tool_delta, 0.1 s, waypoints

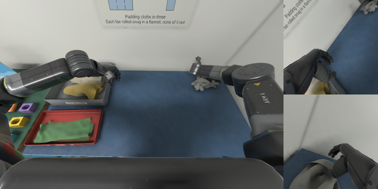R 533 543 485, 55 83 12, 83 -52 -20, 46, tips 15 16 125, 24 77 126, 7 77 126, -10 40 66, -22 39 59. L -151 426 359, 0 100 0, -43 0 -90, 31, tips 15 -24 124, 24 -70 125, 6 -70 125, -10 -40 66, -21 -39 59. Base. Head 0 55. Camera 1378, 0 84 54, 100 0 0

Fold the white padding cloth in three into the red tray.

R498497499501500499500t500500500i500500500m500500500r500500500l501500500 L500500500500500500501t500501500i500499500m500499500r500500499l500500500 B500500500 E500499
